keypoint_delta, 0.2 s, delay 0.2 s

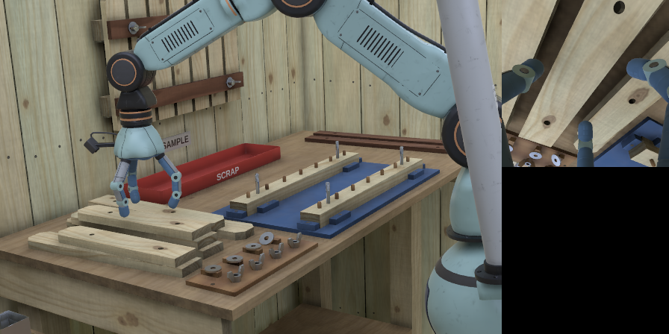R -226 393 1358, 0 100 -2, 55 1 83, 91, tips 0 -54 147, 47 27 147, -46 27 147. Base. Camera 467, -1 24 97, 100 6 0

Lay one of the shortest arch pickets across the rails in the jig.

R498509500498500497502500505t500499500i500500500m500500500 B500500500
